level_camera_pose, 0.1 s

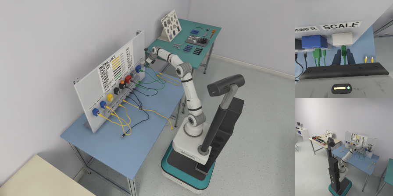R -9 1037 1441, -41 88 23, 49 0 87, 18. Base. Camera 1254, 0 72 69, 100 0 0
R498759610459588523549500587018 B500500500

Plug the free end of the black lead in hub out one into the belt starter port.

R500754607
